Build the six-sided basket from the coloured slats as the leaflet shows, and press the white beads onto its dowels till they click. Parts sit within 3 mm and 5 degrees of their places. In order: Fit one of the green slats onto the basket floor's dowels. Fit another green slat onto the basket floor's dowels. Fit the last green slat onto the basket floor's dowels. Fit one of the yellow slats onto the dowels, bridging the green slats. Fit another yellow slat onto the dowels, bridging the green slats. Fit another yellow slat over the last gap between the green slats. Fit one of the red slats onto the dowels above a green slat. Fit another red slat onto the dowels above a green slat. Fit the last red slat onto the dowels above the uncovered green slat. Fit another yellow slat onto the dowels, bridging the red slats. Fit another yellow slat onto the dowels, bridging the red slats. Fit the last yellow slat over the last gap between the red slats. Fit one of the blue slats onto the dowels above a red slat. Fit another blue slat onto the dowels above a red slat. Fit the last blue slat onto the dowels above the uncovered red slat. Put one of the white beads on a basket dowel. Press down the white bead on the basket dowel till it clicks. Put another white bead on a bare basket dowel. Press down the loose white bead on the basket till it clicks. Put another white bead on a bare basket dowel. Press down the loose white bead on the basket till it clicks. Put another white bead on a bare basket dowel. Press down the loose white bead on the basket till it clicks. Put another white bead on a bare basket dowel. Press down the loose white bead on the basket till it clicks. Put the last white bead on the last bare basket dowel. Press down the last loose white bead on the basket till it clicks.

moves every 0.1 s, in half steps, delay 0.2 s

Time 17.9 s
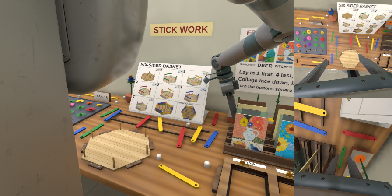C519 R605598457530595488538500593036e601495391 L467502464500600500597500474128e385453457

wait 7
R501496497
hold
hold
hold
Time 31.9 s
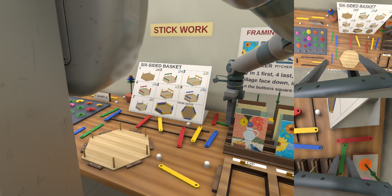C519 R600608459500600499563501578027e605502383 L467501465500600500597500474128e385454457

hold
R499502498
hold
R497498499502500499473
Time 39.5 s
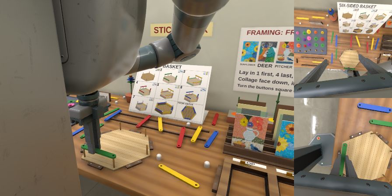C519 R455599394500600500546500589017e533512420 L467502465500600500597500474128e385454457

R501514497
R501514497
R501514497
R501514497
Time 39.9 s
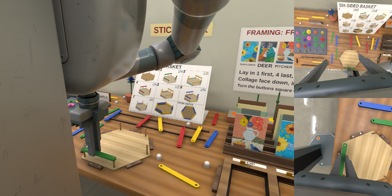C519 R455602393500600500546500589017e533514419 L467502465500600500597500474128e385454457

R501514497
R501514497
R501514497
R501514497
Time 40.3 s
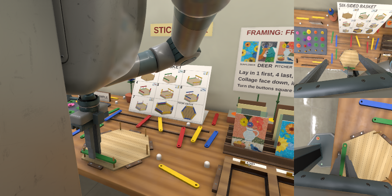C519 R455605393500600500546500589017e533515419 L467502465500600500597500474128e385454457

R501514497
R502514499
R502514499
R502514499
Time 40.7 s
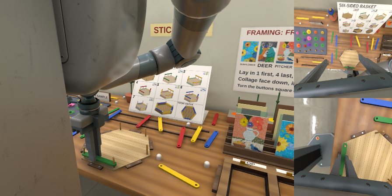C519 R455607393500600500546500589017e533517418 L467502465500600500597500474128e385454457

R501510497
hold
hold
R501500497
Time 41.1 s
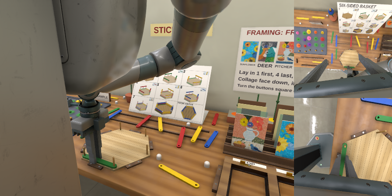C519 R455609394500600500546500589017e533518417 L467502465500600500597500474128e385454457

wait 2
R501500497500500500511 L498518505500500500460e497500499
R501496497 L493540516500502500460e486502497
R501478497 L485578534500504500460e478522498
R502454499500500500508 L478606547500508500460
R504426500e504450522 L471632559500512500460
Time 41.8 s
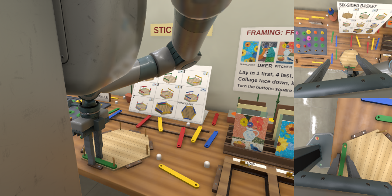C519 R455608393500600500546500589028e533518417 L466507467500600500596500473084e383454456

R516410507500498500500 L469644564502516499482
R548416518500488500500 L468650566502518499500
R583432532500478500500 L469652564502518499500
R621452545500458500500 L472650565503518501500
